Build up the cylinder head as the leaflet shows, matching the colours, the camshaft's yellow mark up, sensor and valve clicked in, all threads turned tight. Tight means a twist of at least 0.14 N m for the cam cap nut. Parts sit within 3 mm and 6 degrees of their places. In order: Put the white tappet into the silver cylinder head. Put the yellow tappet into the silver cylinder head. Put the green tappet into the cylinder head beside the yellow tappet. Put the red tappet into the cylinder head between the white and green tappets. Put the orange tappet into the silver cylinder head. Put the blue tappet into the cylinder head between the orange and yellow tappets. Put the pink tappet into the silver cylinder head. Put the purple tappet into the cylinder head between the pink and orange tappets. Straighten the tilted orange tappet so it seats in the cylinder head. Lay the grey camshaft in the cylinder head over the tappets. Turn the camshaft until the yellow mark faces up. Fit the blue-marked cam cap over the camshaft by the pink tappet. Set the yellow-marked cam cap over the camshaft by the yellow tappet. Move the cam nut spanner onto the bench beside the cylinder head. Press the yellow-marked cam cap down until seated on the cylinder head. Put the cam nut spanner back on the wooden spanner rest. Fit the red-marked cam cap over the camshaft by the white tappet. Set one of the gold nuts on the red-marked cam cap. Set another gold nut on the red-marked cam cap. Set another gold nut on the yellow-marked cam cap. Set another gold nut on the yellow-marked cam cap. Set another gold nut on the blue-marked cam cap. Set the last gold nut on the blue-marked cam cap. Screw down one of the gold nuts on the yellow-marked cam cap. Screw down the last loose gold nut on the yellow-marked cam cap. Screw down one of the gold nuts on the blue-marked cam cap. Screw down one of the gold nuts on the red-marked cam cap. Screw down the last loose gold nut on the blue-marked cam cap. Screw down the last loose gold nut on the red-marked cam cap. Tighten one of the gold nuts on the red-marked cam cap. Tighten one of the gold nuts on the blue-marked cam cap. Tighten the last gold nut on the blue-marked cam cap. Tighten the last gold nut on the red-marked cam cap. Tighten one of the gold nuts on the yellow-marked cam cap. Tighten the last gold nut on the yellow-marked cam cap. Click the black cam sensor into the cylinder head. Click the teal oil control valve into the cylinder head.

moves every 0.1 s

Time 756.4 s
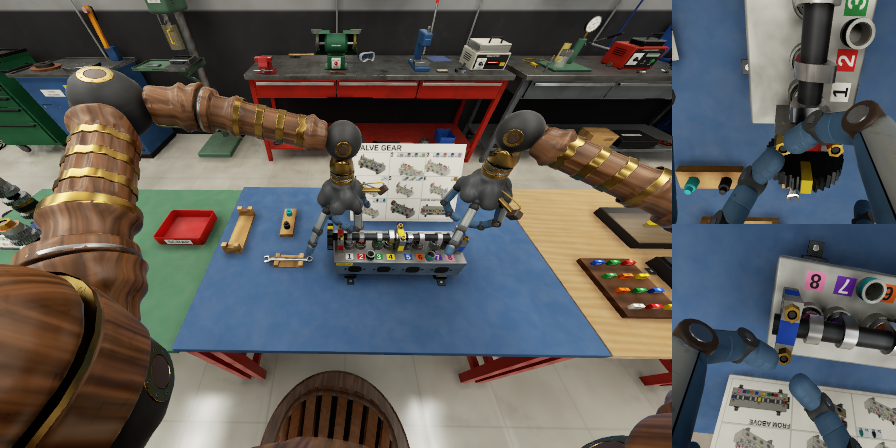C548 R596626367500600500420500560021t500480663i645500658m500520663r354500658e660568286 L504631368500600500571500430007t500513662i629500671m499486662r372500671e403538357 E510548

Lt500487489i499500500m501521482r504500502
Lt500485487m501524479r506500503
Lt500483486i497500502m501526476r506500504
L499499498500503500500t500482484i494500503m501529473r506500503
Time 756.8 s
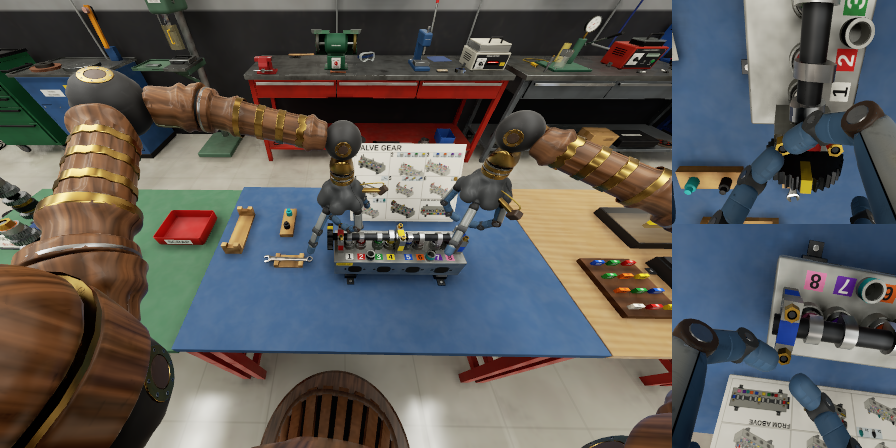C548 R596626367500600500420500560021t500480663i645500658m500520663r354500658e660568286 L504631368500600500571500430007t500512662i627500672m500486662r377500674e403538357 E510548

L499499499500508500500t500481483m500530472e502500501
L499500499500510500500r501500500
L499500499500510500500i496500502r502500501
L499500499500507500500i495500502r503500501
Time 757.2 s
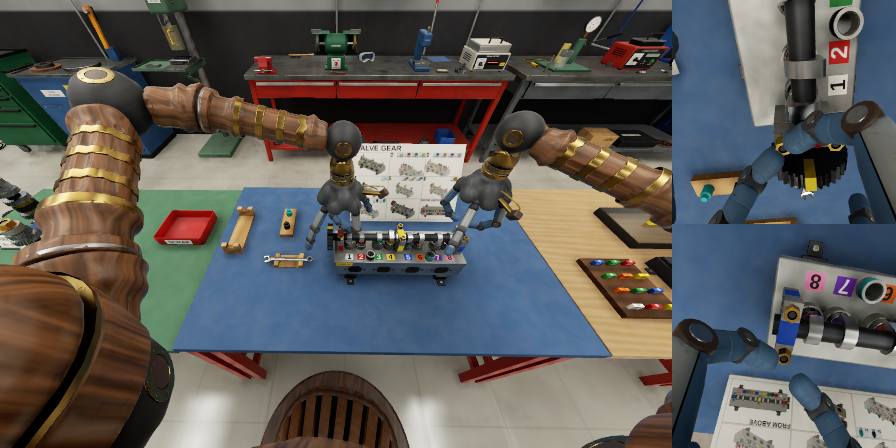C548 R596627367500600500420500560021t500480663i645500658m500520663r354500658e660568286 L504632368500600500561500421007t500513662i621500675m500486662r381500676e403539357 E510548

hold
hold
L499500498500505500500i498500501r502500501
L499500498500510500500
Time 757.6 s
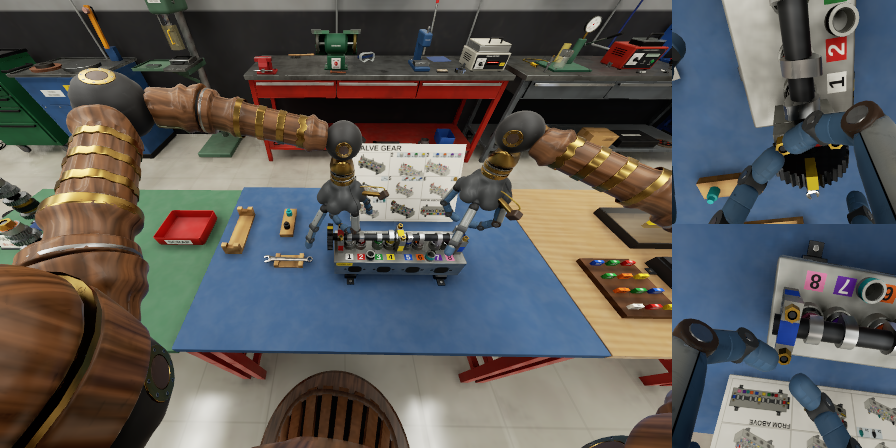C548 R596627367500600500420500560021t500480663i645500658m500520663r354500658e660568286 L504632368500600500556500417007t500513662i616500677m499486662r384500677e403539357 E510548

L499500498500510500500
L499500498500508499500
L499500498500505499500
hold
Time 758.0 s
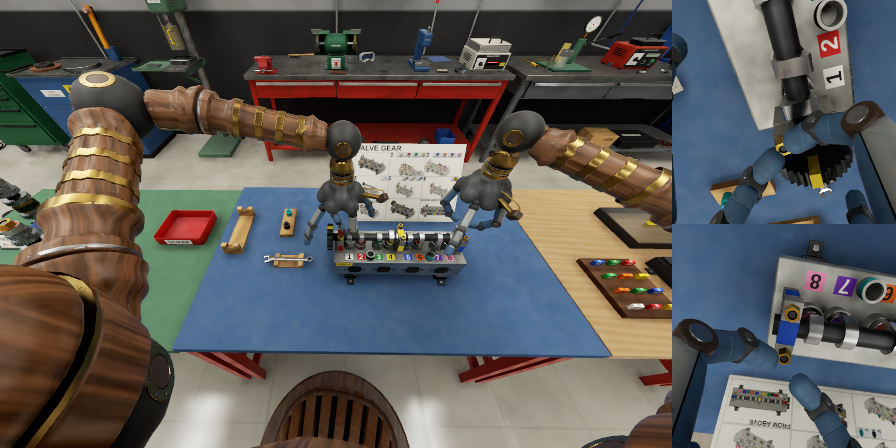C548 R596627367500600500420500560021t500480663i645500658m500520663r354500658e660568286 L504632368500600500548500412007t500513662i616500677m499486662r385500677e402540357 E510548

L499500498500501500500
Lm503530471
L499500498500501500500
L499500498500505500500
L499500498500508500500
